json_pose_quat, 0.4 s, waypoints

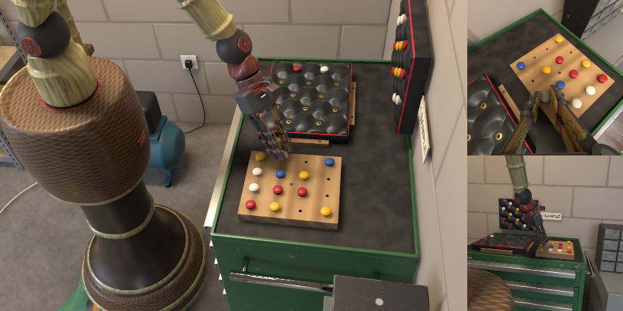R 651 -131 41, 40 -30 -87, -60 -80 0, 22. Camera 769 -910 899, -20 64 -74, 98 18 -11
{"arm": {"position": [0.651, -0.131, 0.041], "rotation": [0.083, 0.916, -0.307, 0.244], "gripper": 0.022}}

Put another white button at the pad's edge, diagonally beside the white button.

{"arm": {"position": [0.664, -0.097, 0.078], "rotation": [0.082, 0.916, -0.308, 0.244], "gripper": 0.000}}
